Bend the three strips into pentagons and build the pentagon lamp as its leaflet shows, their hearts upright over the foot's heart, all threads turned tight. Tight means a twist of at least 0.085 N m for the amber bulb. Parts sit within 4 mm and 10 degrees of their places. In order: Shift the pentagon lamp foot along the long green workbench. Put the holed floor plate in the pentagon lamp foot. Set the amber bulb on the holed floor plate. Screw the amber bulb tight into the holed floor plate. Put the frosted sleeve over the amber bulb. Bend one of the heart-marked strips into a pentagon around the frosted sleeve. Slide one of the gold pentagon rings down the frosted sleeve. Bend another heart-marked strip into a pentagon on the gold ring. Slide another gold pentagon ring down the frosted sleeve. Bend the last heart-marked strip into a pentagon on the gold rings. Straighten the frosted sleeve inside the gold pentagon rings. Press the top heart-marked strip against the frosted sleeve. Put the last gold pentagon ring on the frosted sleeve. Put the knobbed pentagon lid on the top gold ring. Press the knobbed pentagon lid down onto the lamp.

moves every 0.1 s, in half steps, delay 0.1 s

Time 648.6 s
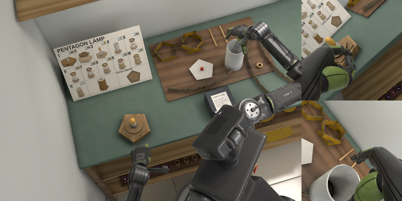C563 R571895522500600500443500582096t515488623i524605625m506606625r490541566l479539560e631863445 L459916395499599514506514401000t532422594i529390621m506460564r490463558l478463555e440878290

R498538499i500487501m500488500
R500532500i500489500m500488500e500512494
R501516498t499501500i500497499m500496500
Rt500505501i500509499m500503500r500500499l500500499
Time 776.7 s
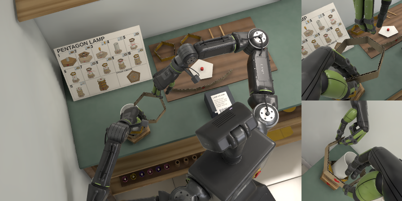C563 R485864445491599495411490456016t515531625i523562625m506563626r490540566l478539559e581834483 L462871421536593508509505401000t515461624i523447626m505447625r490458556l478459551e421853324

hold
hold
hold
Rt506502500i501506501m500501500
Rt530515495i503526501m500516504r500499508l500500501 Li499507497m500505498r500499499
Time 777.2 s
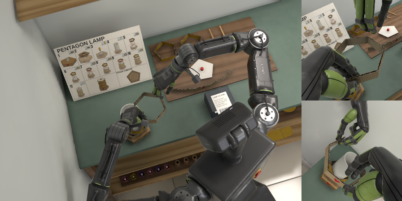C563 R486863445491599495411490456016t516532625i524563625m506563626r490540566l478539559e581834483 L462871421536593508509505401000t515461624i523447626m505447625r490458556l478459551e421853324

Rt547533483i504558490m500549502r498512538l499501519
Rt544549467i502564480m499576486r494557553l492526542
Rt518555457i500553472m498570475r493599526l482569534
Rt496544463m498538480r495588498l483578509
